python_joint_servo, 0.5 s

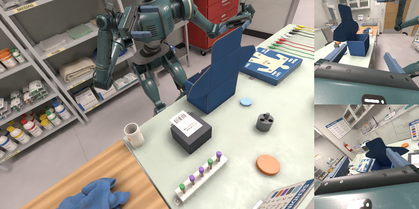R joints 49 45 3 132 -106 73 39, 433 -191 1195, 76 65 -7, 58 -72 -38, 110. L joints 10 39 18 110 118 -79 112, 423 250 992, 31 -95 -7, -92 -28 -29, 110. Torso joints 293. Base. Camera 1039 -471 1414, -68 23 -70, 50 84 -20
right.servo_j([0.856, 0.779, 0.056, 2.311, -1.844, 1.267, 0.688])
right.gripper.move(0.110)
left.servo_j([0.178, 0.689, 0.316, 1.919, 2.064, -1.373, 1.954])
left.gripper.move(0.110)
torso.move(0.293)
base.move(0.000, 0.000, 0.000)

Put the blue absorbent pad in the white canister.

right.servo_j([0.854, 0.779, 0.057, 2.309, -1.843, 1.266, 0.686])
left.servo_j([0.179, 0.689, 0.314, 1.919, 2.063, -1.373, 1.954])
base.move(0.033, -0.054, 0.074)
